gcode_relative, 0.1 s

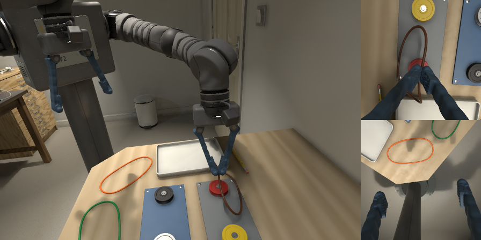R 400 -115 257, 0 0 -100, 7 -100 0, 124. L 719 28 87, 13 -13 -98, -74 -68 -1, 0. Camera 939 -298 428, -64 62 -46, 73 68 -9

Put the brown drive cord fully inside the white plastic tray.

T2 G91 G1 X0.8 Y5.0 Z3.1
